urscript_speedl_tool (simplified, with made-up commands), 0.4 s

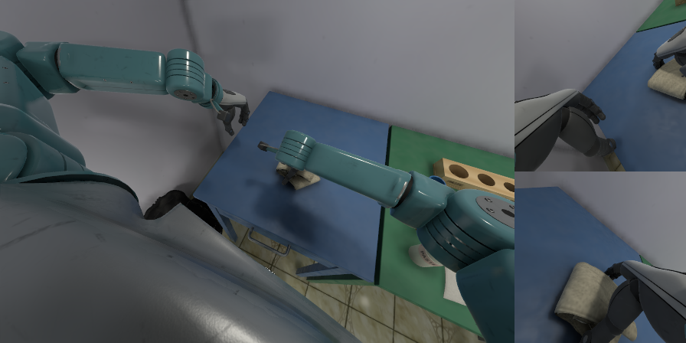R 135 475 309, -2 100 -2, 68 3 73, 96, tips 15 -27 114, 21 117 118, 4 117 119. L -62 373 400, 0 100 0, -57 0 -82, 40, tips 15 -20 125, 21 -73 126, 4 -77 125. Base. Camera 606, 0 85 53, 100 0 0

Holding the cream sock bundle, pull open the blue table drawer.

right: speedl(in_tool([0.000, 0.000, -0.004, 0.00, 0.00, 0.00]), a=5)
right: rq_move(0)
right: set_thumb([0.000, 0.008, 0.006])
right: set_index([0.000, -0.012, 0.009])
right: set_middle([0.000, -0.011, 0.008])
left: speedl(in_tool([0.000, 0.000, 0.000, 0.00, 0.00, 0.00]), a=5)
left: rq_move(174)
left: set_thumb([0.000, -0.007, -0.002])
left: set_index([0.000, 0.013, -0.003])
left: set_middle([0.000, 0.006, -0.002])
set_base([0.000, 0.000, 0.000])
